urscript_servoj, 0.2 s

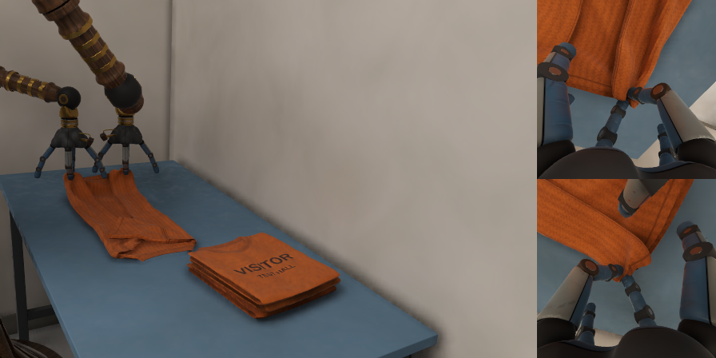R joints 23 38 -74 70 37 -85 5, 671 -63 877, -2 -2 -100, 79 62 -3, 0, tips 0 -21 177, 115 0 177, 1 -2 177, -116 0 177. L joints 41 46 -114 98 44 -78 110, 491 42 878, -3 -2 -100, -78 -62 3, 0, tips 0 16 177, 115 0 177, -1 -4 179, -115 0 177. Torso joints 614. Base. Camera -888 -1378 1489, 87 39 -30, 43 -90 7
servoj([0.3970, 0.6618, -1.2987, 1.2132, 0.6374, -1.4767, 0.0793]) # right
rq_move(255) # right
set_thumb([0.000, -0.021, 0.177]) # right
set_index([0.115, 0.000, 0.177]) # right
set_middle([0.001, -0.002, 0.177]) # right
set_ring([-0.116, 0.000, 0.177]) # right
servoj([0.7163, 0.8087, -1.9843, 1.7136, 0.7665, -1.3692, 1.9132]) # left
rq_move(254) # left
set_thumb([0.000, 0.016, 0.177]) # left
set_index([0.115, 0.000, 0.177]) # left
set_middle([-0.001, -0.004, 0.179]) # left
set_ring([-0.115, 0.000, 0.177]) # left
set_torso([0.614])
set_base([0.000, 0.000, 0.0000])

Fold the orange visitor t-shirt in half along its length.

servoj([0.4397, 0.6543, -1.3064, 1.2724, 0.6306, -1.5214, 0.0786]) # right
set_thumb([0.000, 0.004, 0.161]) # right
set_index([0.116, 0.000, 0.177]) # right
set_middle([0.000, -0.039, 0.145]) # right
set_ring([-0.115, 0.000, 0.177]) # right
servoj([0.7058, 0.8104, -1.9674, 1.7468, 0.7702, -1.4059, 1.9342]) # left
rq_move(255) # left
set_thumb([0.000, -0.011, 0.159]) # left
set_middle([0.000, 0.038, 0.143]) # left
set_base([0.000, 0.000, 0.0003])
